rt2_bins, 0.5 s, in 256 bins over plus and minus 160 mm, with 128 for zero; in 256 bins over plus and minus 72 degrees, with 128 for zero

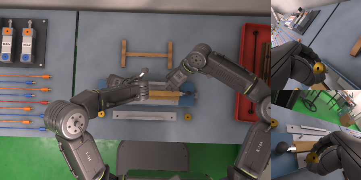R 456 -43 84, 0 0 -100, -71 70 0, 21, tips 13 22 104, 20 56 105, 5 57 105, -9 35 47, -18 35 43. L 455 189 82, 0 0 -100, -34 -94 0, 21, tips 13 -21 104, 20 -56 105, 5 -54 106, -9 -36 47, -18 -35 43. Base. Camera 300 108 1240, 11 1 -99, 3 -100 0

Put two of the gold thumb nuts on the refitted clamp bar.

0 128 128 124 128 128 128 234 128 128 128 128 128 128 128 128 128 128 128 128 128 128 128 128 128 124 128 128 128 234 128 128 128 128 128 128 128 128 128 128 128 128 128 128 128 128 128 128
